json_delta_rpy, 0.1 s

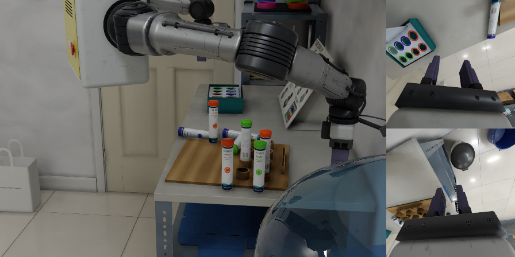R 481 -450 1012, 1 0 -100, -58 -81 0, 26. L 435 358 1110, 7 -9 -99, -88 -47 -2, 45. Base. Camera -250 -1474 1528, 31 89 -34, 94 -33 0

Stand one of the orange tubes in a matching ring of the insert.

{"left": {"position": {"x": -6.4, "y": -22.3, "z": -1.8}, "rotation": {"roll": -0.3, "pitch": -0.2, "yaw": 3.4}, "grip": 0.53}}
